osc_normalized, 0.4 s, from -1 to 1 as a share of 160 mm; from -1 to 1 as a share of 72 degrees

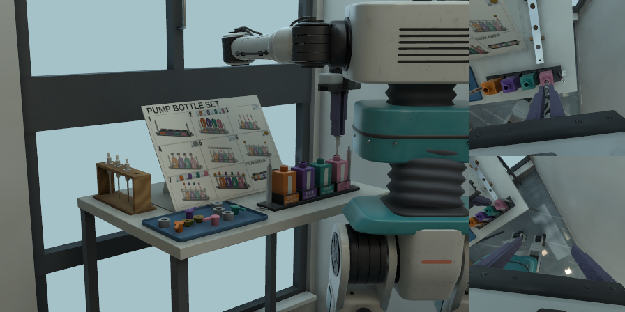R 315 -199 421, 0 0 -100, 0 -100 0, 128. L 406 114 180, -1 0 -100, 63 -78 0, 12. Base. Camera -1287 416 465, 98 0 -21, 0 -100 0

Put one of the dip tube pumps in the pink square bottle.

[0.000, 0.000, 0.000, 0.000, 0.000, 0.000, -1.00, -0.006, 0.002, -0.198, 0.000, 0.000, 0.000, 1.00, 0.000, 0.000, 0.000]
